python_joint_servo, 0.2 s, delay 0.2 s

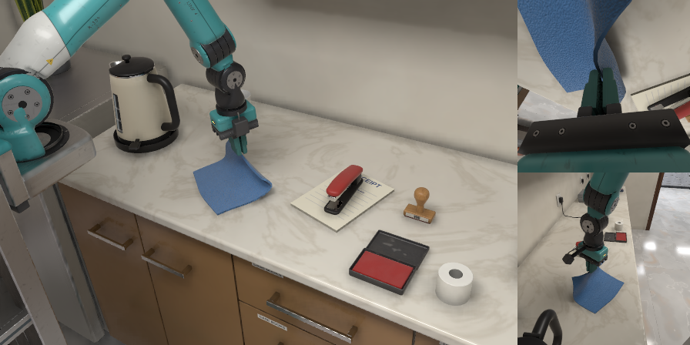R joints 22 52 112 0 12 98, 628 -262 100, 6 -3 -100, 86 -51 6, 4. Torso joints 788. Camera -238 -957 786, 66 49 -57, 55 -83 -7
arm.servo_j([0.381, 0.903, 1.959, 0.008, 0.216, 1.718])
arm.gripper.move(0.004)
torso.move(0.788)

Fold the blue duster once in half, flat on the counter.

arm.servo_j([0.374, 0.866, 2.072, 0.017, 0.072, 1.725])
arm.gripper.move(0.006)
